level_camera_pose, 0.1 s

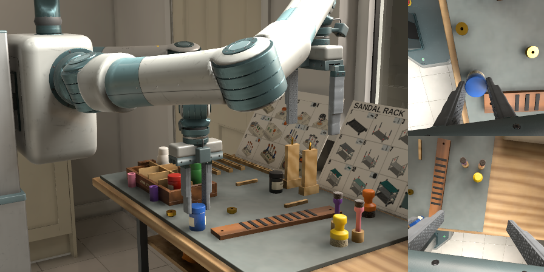R 227 229 1149, 0 100 0, 48 0 -88, 128. L -25 469 1306, 0 100 -1, 86 0 51, 42. Base. Camera 541, 0 22 98, 100 1 0
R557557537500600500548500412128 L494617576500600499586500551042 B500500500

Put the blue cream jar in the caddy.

L493614577500600499586500551037
